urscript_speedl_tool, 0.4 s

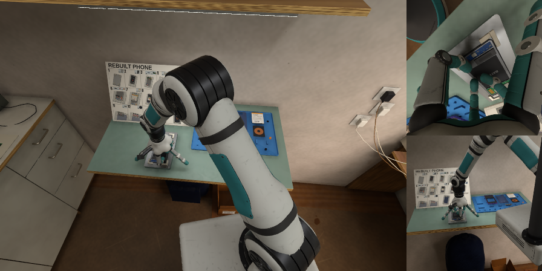R -180 790 487, 0 100 4, 9 -4 100, 24, tips 0 -20 133, 113 -37 129, 12 16 132, -12 16 132, -112 -36 130. Base. Camera 817, 0 79 61, 100 0 0

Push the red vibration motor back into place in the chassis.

speedl(in_tool([-0.002, 0.013, 0.014, -0.03, 0.00, 0.00]), a=5)
rq_move(217)
set_thumb([0.000, 0.000, 0.000])
set_index([0.000, 0.000, 0.000])
set_middle([0.000, 0.000, 0.000])
set_ring([0.000, 0.000, 0.000])
set_little([0.000, 0.000, 0.000])
set_base([0.000, 0.000, 0.000])
